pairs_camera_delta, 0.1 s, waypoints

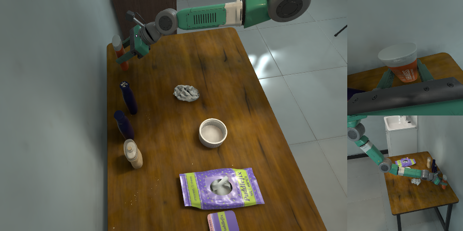R -202 -231 767, -83 35 44, -12 -87 47, 54. Base. Camera 652, -3 -47 -88

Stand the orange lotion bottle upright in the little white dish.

position x=+39 y=+3 z=-73 rotation rx=+0.0 ry=-0.2 rz=-0.4 grip=-3 | base forward=+0 left=+0 turn_left=+0.0
